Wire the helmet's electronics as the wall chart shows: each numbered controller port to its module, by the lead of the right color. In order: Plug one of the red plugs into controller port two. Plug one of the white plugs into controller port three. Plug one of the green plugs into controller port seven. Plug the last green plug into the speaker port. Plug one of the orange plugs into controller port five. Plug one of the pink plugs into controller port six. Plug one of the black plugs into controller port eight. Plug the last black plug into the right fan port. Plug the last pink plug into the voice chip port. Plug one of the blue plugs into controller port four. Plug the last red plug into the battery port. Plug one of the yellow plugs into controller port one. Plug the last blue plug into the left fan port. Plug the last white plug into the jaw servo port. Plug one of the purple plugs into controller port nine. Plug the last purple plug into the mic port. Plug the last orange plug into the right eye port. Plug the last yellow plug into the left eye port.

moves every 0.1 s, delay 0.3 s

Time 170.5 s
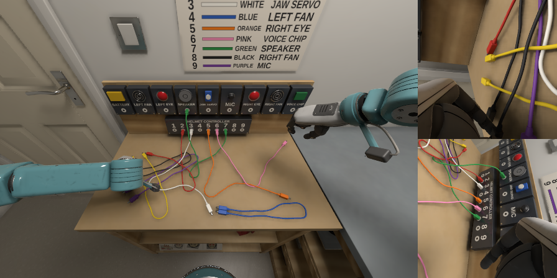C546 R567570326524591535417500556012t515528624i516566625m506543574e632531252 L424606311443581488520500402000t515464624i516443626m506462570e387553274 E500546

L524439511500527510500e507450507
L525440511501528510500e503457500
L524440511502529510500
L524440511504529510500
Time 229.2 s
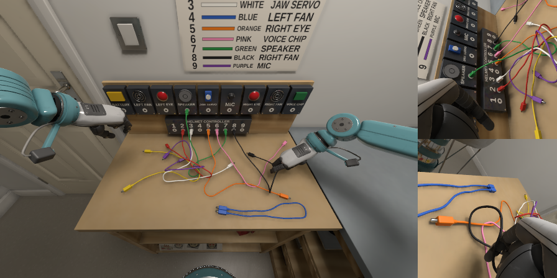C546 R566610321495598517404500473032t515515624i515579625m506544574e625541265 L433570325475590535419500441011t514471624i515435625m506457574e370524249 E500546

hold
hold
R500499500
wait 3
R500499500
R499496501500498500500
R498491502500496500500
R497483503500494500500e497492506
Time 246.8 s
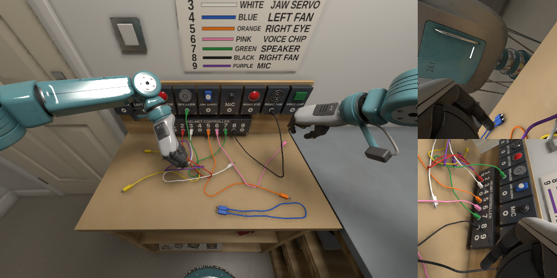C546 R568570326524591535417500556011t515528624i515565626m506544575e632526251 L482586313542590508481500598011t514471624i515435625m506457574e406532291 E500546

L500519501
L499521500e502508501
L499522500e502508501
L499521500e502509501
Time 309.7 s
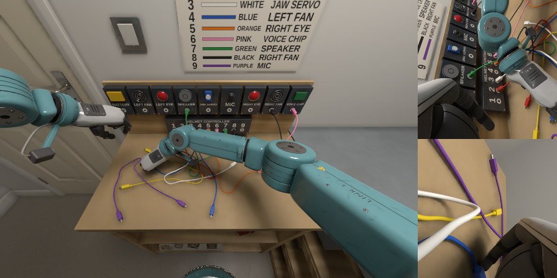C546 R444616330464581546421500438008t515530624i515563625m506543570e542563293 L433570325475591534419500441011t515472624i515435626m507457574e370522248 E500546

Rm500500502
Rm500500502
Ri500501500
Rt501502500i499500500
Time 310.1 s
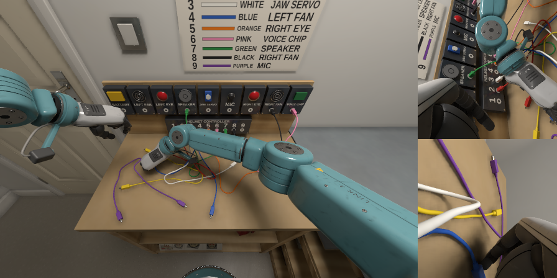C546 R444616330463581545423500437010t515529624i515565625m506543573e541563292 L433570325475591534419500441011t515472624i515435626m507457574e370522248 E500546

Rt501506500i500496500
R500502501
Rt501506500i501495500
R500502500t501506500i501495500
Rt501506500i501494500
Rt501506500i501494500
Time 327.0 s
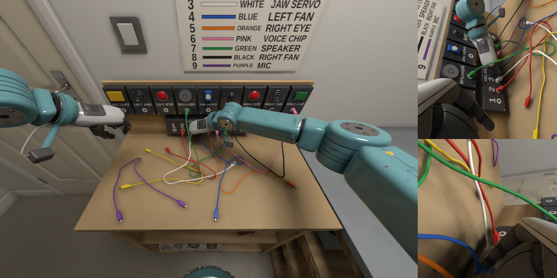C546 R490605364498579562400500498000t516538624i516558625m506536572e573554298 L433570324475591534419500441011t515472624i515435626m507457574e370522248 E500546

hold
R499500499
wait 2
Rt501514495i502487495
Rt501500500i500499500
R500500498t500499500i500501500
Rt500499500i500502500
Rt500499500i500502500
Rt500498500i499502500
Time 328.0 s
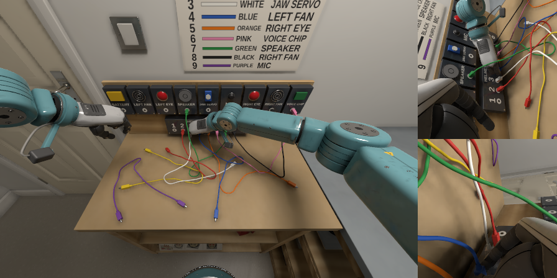C546 R489605364498579562400500498000t516535624i516559625m506536572e573554298 L433570324475591534419500441011t515472624i515435626m507457574e370522248 E500546

Rt500494500i499505500m500502500
R500500501i500504500
Rm500504503
Ri500501500m500504502
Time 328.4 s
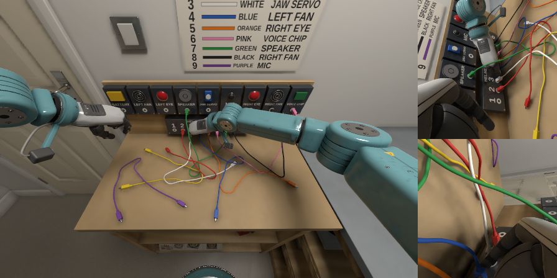C546 R489605364498579562400500498004t516531624i515563625m506537572e573554298 L433570324476591534419500441011t515472624i515435626m507457574e370522248 E500546

Rm500503500
Ri499501500m500502500
R500497497m500502500
R500492493
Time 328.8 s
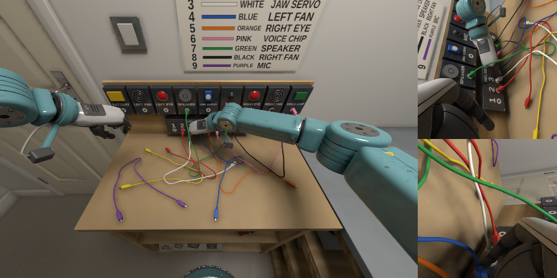C546 R489605364498579562400500498009t516529624i516564625m506541573e573554298 L433570324475591534419500441011t515472624i515435626m507457574e370522248 E500546

R500484487m500501501
R500476480m500501501e514486500
R500470474m500501501
R501469472
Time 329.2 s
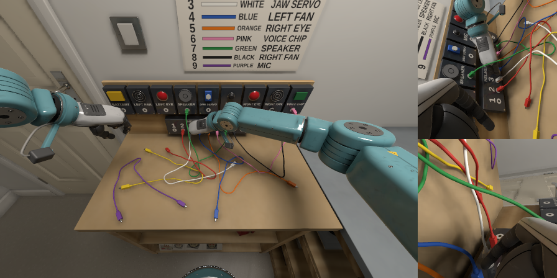C546 R489602361498579562400500498010t516529624i515566625m506543573e575552297 L433570324476591534419500442011t515472624i515435626m507457574e370522248 E500546

R501470473
R500472475
R499478479
R500485486
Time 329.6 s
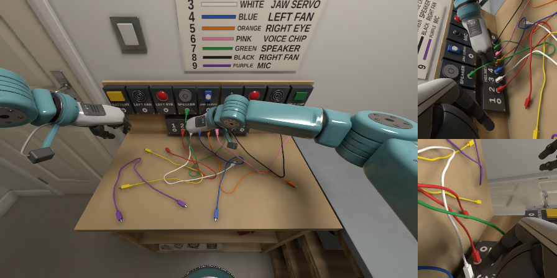C546 R490587348498578562400500498011t516528624i515566625m506543574e582546297 L433570324476591534419500442011t515472624i515435626m507457574e370522248 E500546

R500492492
R500497497
hold
hold
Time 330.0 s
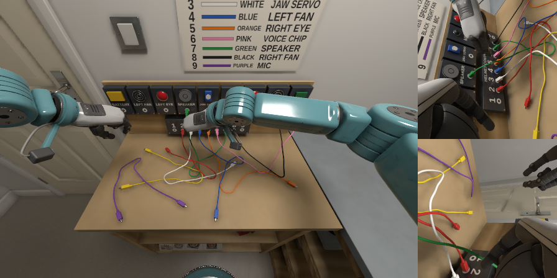C546 R490582343498579562400500498011t516528624i515566625m506543574e584543297 L433570324476591534419500441011t515472624i515435626m507457574e370522248 E500546

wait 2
R510498498499502500500
R524496495498505500500
R542493491496510500500
R556491488495513500500
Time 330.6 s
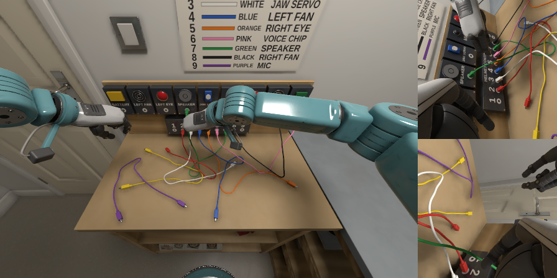C546 R491581342499579561400500499011t516528624i515566625m506543574e585543296 L433570324476591534419500441011t515472624i515435626m507457574e370522248 E500546

R563490487495515501500e548490473
R565490486494516501500
R565490486494516501500
R565490486494516501500
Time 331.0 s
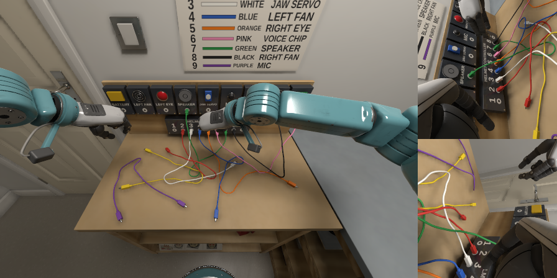C546 R510579338507582557401500513011t516528624i515566625m506543574e602541288 L433570324476591534419500442011t515472624i515435626m507457574e370522248 E500546

R566490486494515501500
R565489487494515502500
R562490488495515502500
R555492489495513502500
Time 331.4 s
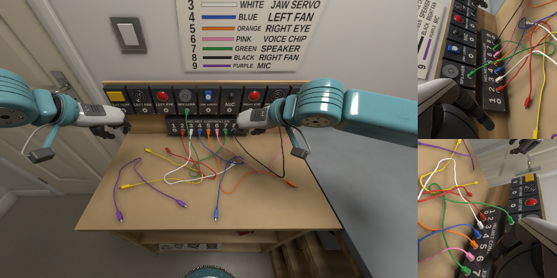C546 R538574332517586547407499536011t516528624i515566625m506543574e621538272 L433570325476591534419500442011t515472624i515435626m507457574e370522248 E500546

R540494492496510501500
R525496495498506500500
R512498498499503500500
hold
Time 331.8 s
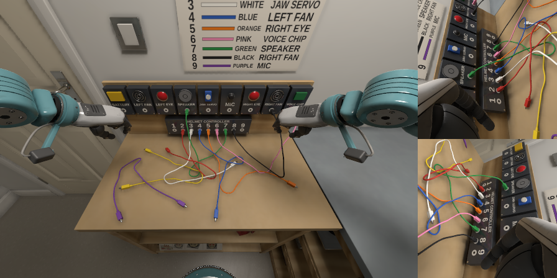C546 R563571327523590537415499553011t516528624i515566625m506543574e631536254 L433570325476591534419500442011t515472624i515435626m507457574e370522248 E500546

hold
hold
hold
hold
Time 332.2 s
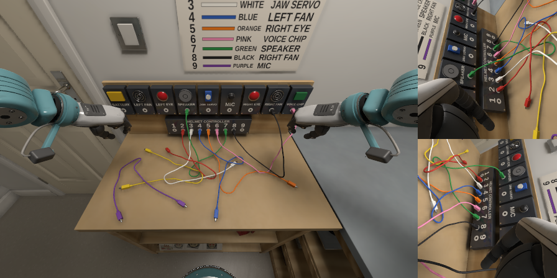C546 R568570326524591535418500557011t516528624i515566625m506543574e632535252 L433570325476591534419500441011t515472624i515435626m507457574e370522248 E500546

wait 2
L501508505499497500500
L501517513499493499500
R501500501 L502528523498488498500
L503537529498483498500e517498535
L503543533498481498500e521501540
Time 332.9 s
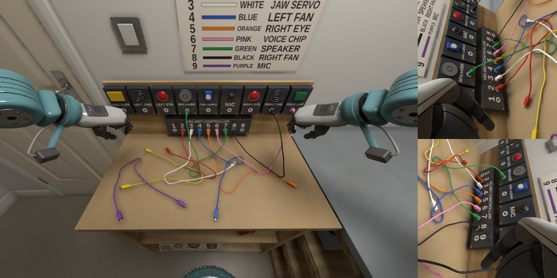C546 R568570326524591535418500557011t516528624i515566625m506543574e632535252 L433574327474591532422500438011t515472624i515435626m507457574e371521251 E500546

Re500498500 L503544533498481497500
L503542530498483497500
L502538525499486498500
L501530515500491499500
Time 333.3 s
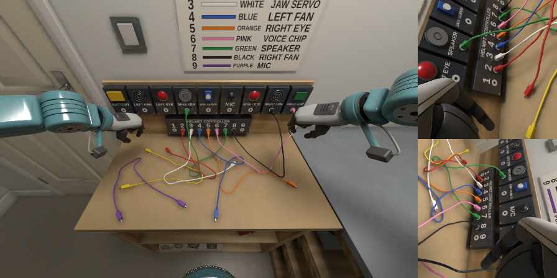C546 R568569326524591535418500557011t516528624i515566625m506543574e632535252 L435593341471594520443499418011t515472624i515435626m507457574e380522267 E500546

L500520506
L499510501
L500503499
hold
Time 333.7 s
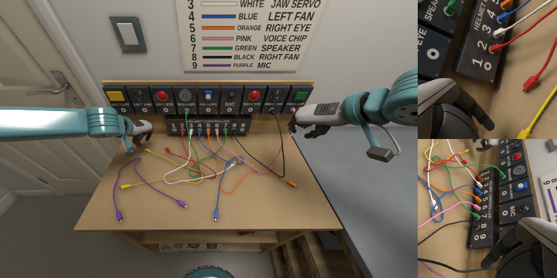C546 R568570326524591535418500557011t516528624i515566625m506543574e632534252 L435604346470594516453499412011t515472624i515435626m507457574e386528275 E500546

hold
L500507500500496500500
L500513500501493500500
L501517500500494500500
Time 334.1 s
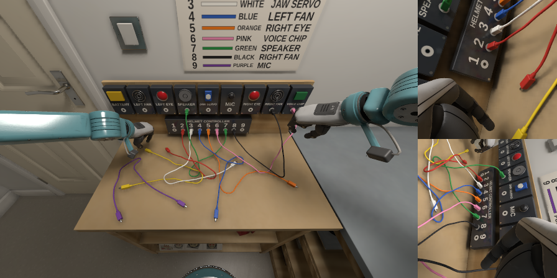C546 R568570326524591535418500557011t516528624i515566625m506543574e632534252 L435605346470594516453500412011t515472624i515435626m507457574e386529275 E500546

L500517500
L499515500
L500512500
L501509500
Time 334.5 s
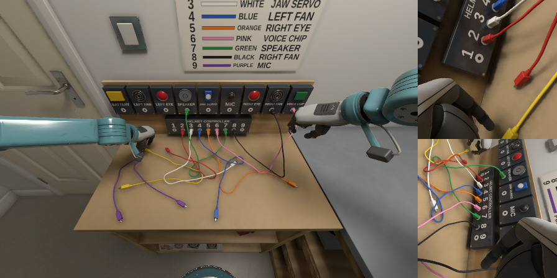C546 R568570326524591535418500557011t516528624i515566625m506543574e632534252 L435611346469594514459500409011t515472624i515435626m507457574e387533278 E500546

L500507500
hold
hold
L500502500500500500500t500498500i500503500
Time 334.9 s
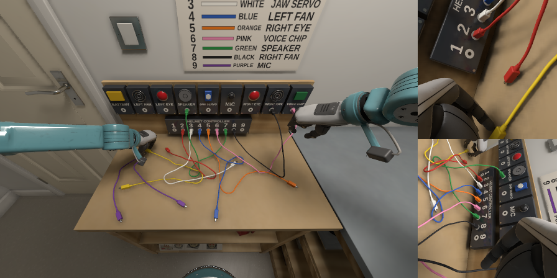C546 R568570326524591535418500557011t516528624i515566625m506543574e632534252 L435615346469594514459500409011t515472624i515435625m507457574e388535278 E500546

Lt500496500i500505500
Li500505500
Lt500496500i501506500
Lt500496500i501507499
L499502499t500496500i501508499
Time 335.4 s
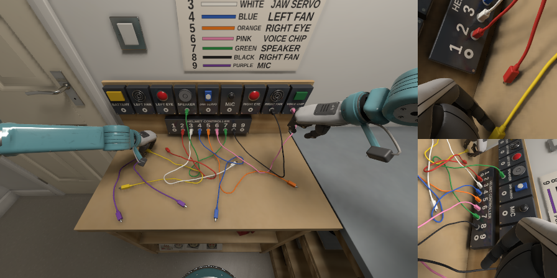C546 R568570326524591535418500557011t516528624i515566625m506543574e632535252 L435615347469594515459501409008t515470624i515437626m507457574e388535278 E500546

Lt500496500i501507499
Lt500496499i501507498
Lt501486494i503516493m500500497
Lt503476490i505525488
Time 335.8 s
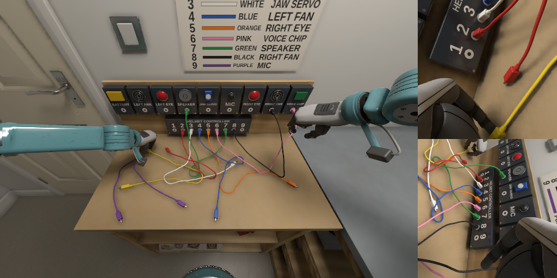C546 R568570326524591535418500557011t516528624i515566625m506543574e632534252 L435615347469594515459501409002t515466624i516441626m507457574e388535278 E500546

Lt503473488i505527487m500500497
Lm500500497
Lm500500497
Lm500500497
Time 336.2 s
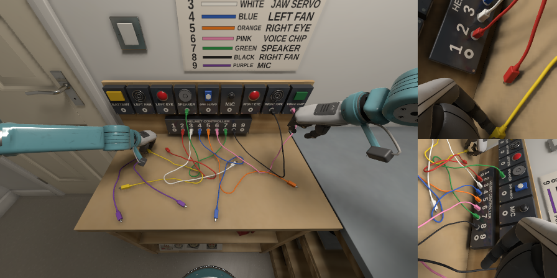C546 R568570326524591535418500557011t516528624i515566625m506543574e632534252 L435615347469594515459501409000t516465624i516444625m507457572e388536278 E500546

Lm500500497
Lm499505500
hold
hold
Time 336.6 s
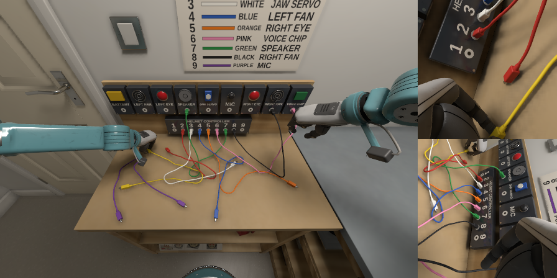C546 R568570326524591535418500557011t516528624i515566625m506543574e632534252 L435615347469594515459501409000t515464623i517444625m507456568e388535278 E500546

Lm500503502
Lm500503503
hold
hold
hold
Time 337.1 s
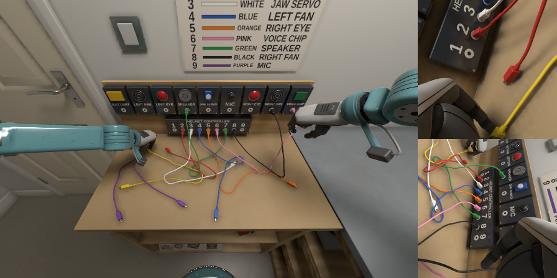C546 R568570326524591535418500557011t516528624i515566625m506543574e632534252 L435615347469594515459501409000t515464623i517444625m506464572e388535278 E500546

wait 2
L500495496
L500488491500498500500e495490495
L501482480500490500500
L503482469500480500500
L504487462500471500500
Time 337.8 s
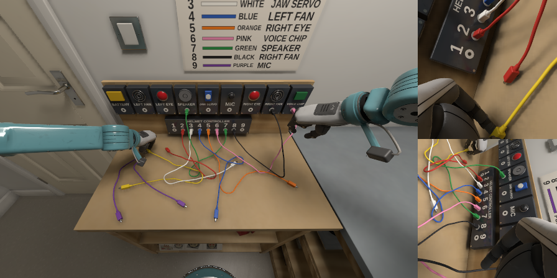C546 R568570326524591535418500557011t516528624i515566625m506543574e632534252 L435613345469594514460501408000t515464623i517444625m506464572e387534277 E500546

L505493459499466500500e514500513
L507497457499463501500
L509498458499462501500
L513501459499462501500e530512523
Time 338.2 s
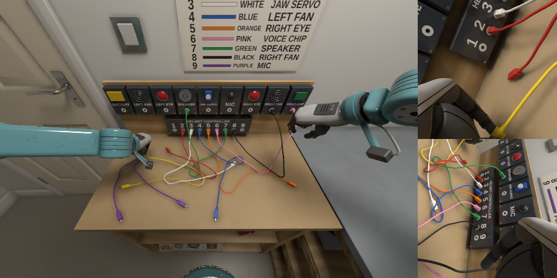C546 R568570326524591535418500557011t516528624i515566625m506543574e632535252 L437607329467594501497501400000t515464623i517444626m506464572e388533279 E500546

L517503460499463501500e537505525
L520504461500463501500e542498525
L521506463500463501500e542495522
L519510466499468501500e538496517
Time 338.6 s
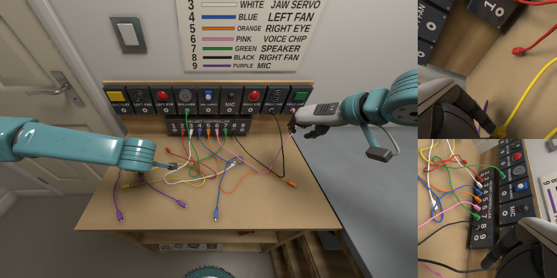C546 R568570326524591535418500557011t516528624i515566625m506543574e632535252 L443608309472594482555500417000t515464623i517443626m506464572e400537288 E500546

L516514471499475500500e531500511
L511514481499486500500e522500507
L506513491499495500500e514501504
Le506501502
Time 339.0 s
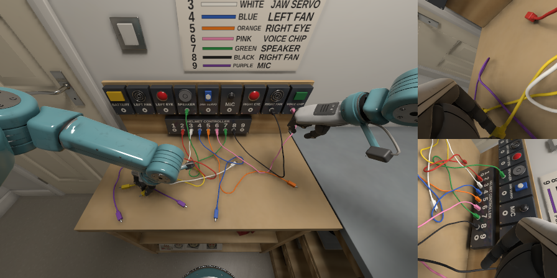C546 R568570326524591535418500557011t516528624i515566625m506543574e632535252 L450612296481594472583501444000t515464623i517443626m506464572e416535295 E500546

L501502499
hold
L500500500
Lt502480492i503521491
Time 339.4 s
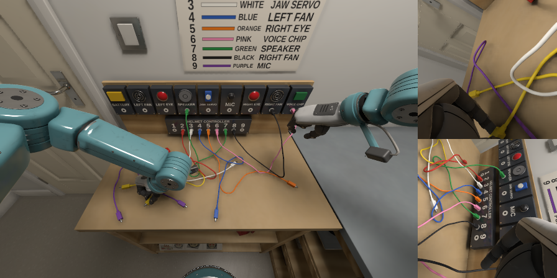C546 R568570326524591535418500557011t516528624i515566625m506543574e632535252 L452615294482594471585500448000t515464623i517443626m506464572e419535297 E500546

Lt501493498i501507498
Lt500501500i500499500
Lt500501500
Lt500502500i499499500
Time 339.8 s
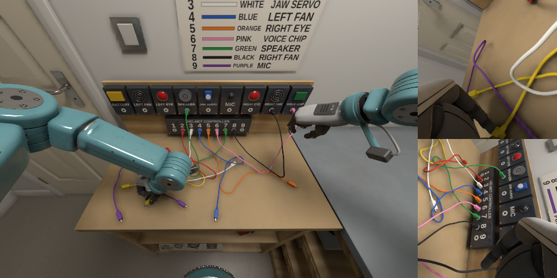C546 R568570326524591535418500557011t516528624i515566625m506543574e632535252 L452615294482594471585500448000t515464624i517442626m506464572e419535297 E500546

Lt500502500i499498500
Lt500505500i499494499m500499501
Lt500506500i499493499m500497502
Lt500504501i499495500m500497501
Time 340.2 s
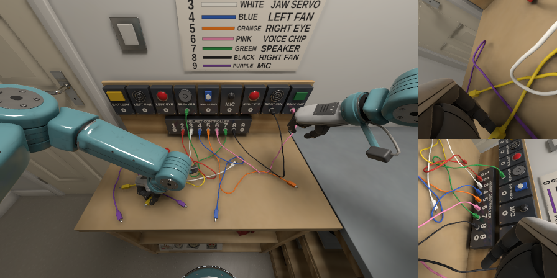C546 R568570326524591535418500557011t516528624i515566625m506543574e632535252 L452615294482594471585500448000t515467624i516441626m506464572e419535297 E500546

Lm500497499
Lm500497499
Lm500498500
hold
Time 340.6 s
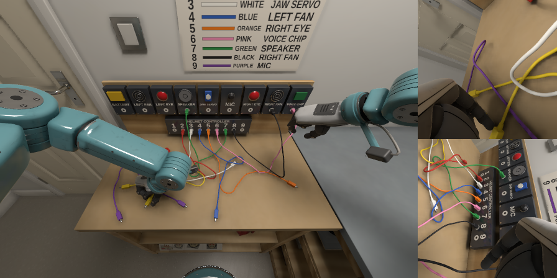C546 R568570326524591535418500557011t516528624i515566625m506543574e632535252 L452615294482594471585500448010t515472624i515434626m506461572e419535297 E500546

L500499500m500499501
hold
Lm500499501
L500499500m500499501
L500495500m500499501e501493500
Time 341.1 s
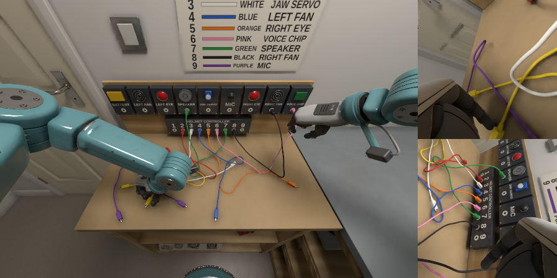C546 R568570326524591535418500557011t516528624i515566625m506543574e632535252 L452615294482594471585500448011t515472625i515434626m506459572e419535297 E500546

L500489500m500499501e502485500
L500481500m500499501e502478499
L500476500m500499501e500476498
L500479500e500480498
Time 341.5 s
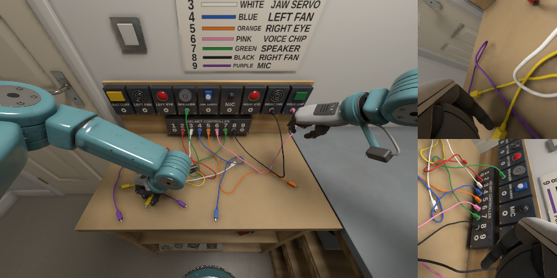C546 R568570326524591535418500557011t516528624i515566625m506543574e632535252 L452613294482594471585500448011t515472625i515434626m506458573e419532297 E500546

L500486500e501485498
Le502492499
L500498500
hold
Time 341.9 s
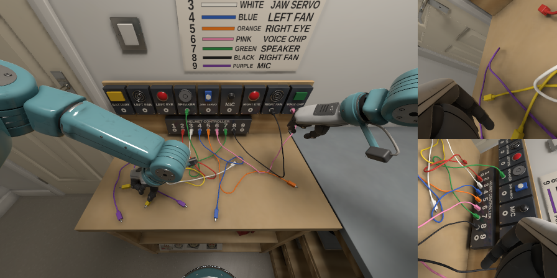C546 R568570326524591535418500557011t516528624i515566625m506543574e632535252 L452604294482594471585500448012t515472625i515434626m506457574e419524296 E500546

hold
L501499507499506501500
L503499515499514501500
L504499525498525502500
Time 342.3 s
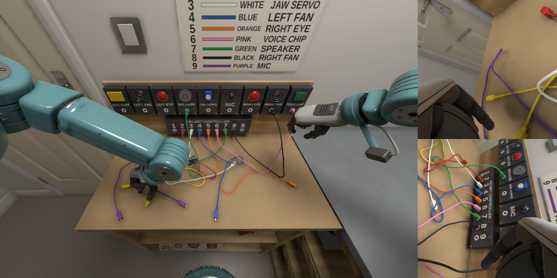C546 R568570326524591535418500557011t516528624i515566625m506543574e632535252 L452604294482594471585500448012t515472625i515434626m506457574e420523296 E500546

L505498533497535504500
L506497537497539505500e503486498
L506497538497540505500e501486497
L505497538498540505500e494486495
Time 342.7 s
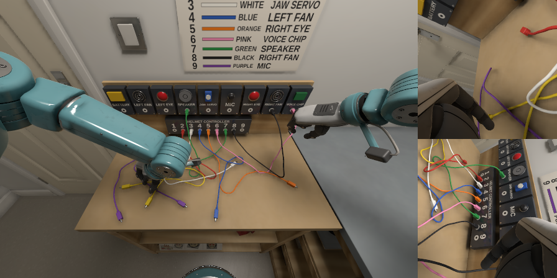C546 R568570326524591535418500557011t516528624i515566625m506543574e632535252 L453603304469592476562500422012t515472625i515434626m506457574e421521296 E500546

L504497537499540505500e483497494
L504496537500541505500e473508493
L503499536501541506500e466517492
L503498537502541505500e463516488
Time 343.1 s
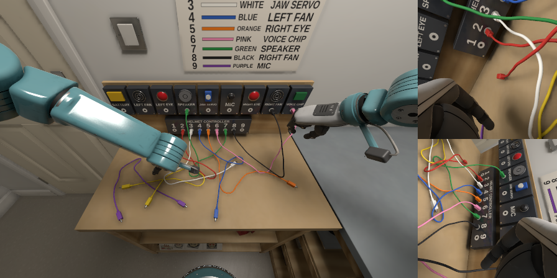C546 R568571327524591535418500557011t516528624i515566625m506543574e632535252 L455602323452588499501500400012t515472625i515434626m506457574e419517294 E500546

L502497536503540504500e464514485
L501499533504538504500e466514484
L500503530504533503500e473514486
L500510520502522502500e484513492
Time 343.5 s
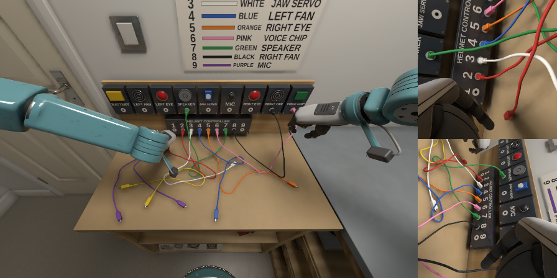C546 R568570326524591535418500557011t516528624i515566625m506543574e632534252 L456600338452584526451499413012t515472625i515434626m506457574e405522289 E500546

L500513509501510500500e495511498
L500510502
hold
hold
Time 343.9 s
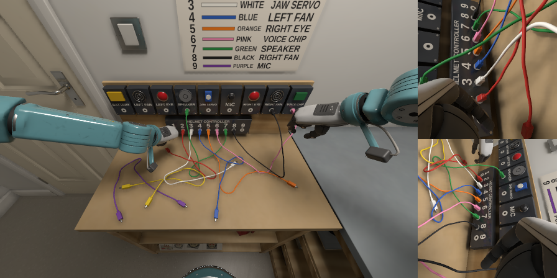C546 R568570326524591535418500557011t516528624i515566625m506543574e632535252 L456604347461581544425500434012t515472625i515434626m506457574e398527286 E500546

hold
L499502500496502496500
L498504500491503492500e491500494
L498504499488503491500e488502492
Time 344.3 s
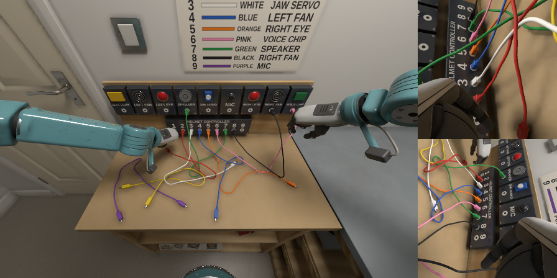C546 R568570326524591535418500557011t516528624i515566625m506543574e632535252 L456605347462582543425500434012t515472625i515434626m506457574e398528286 E500546

L499505499489504491500e493501495
R500500500 L499508500493503494500
L499512500
L500515500
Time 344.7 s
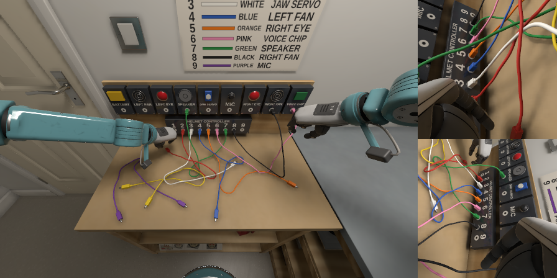C546 R568570326524591535418500557011t516528624i515566625m506543574e632535252 L456607346474591533422500437012t515472625i515434626m506457574e394528283 E500546

L501514500
L501512500
L500509500
hold
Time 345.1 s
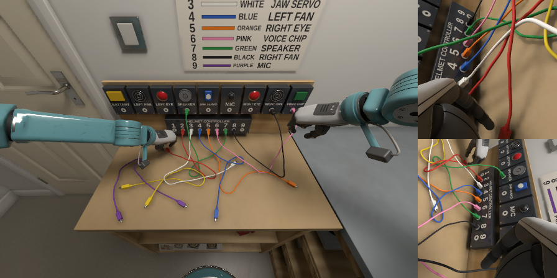C546 R568570326524591535418500557011t516528624i515566625m506543574e632535252 L456612346476592531421500438012t515472625i515434626m506457574e395531284 E500546

L500502500
hold
L500500500
Lt500496500i500504500
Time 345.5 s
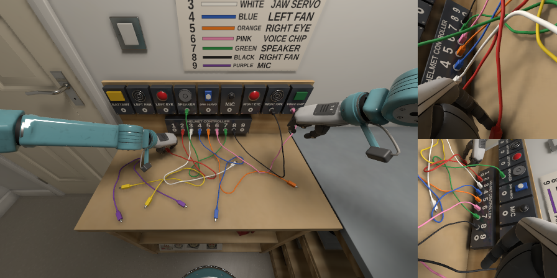C546 R568570326524591535418500557011t516528624i515566625m506543574e632535252 L456615346476592531421500438012t515472625i515434626m506457574e395533284 E500546

Lt500494500i500506500
Lt500494500i500506500
Lt500494500i500507500
Lt500494500i501507500
Lt500498499i500503499
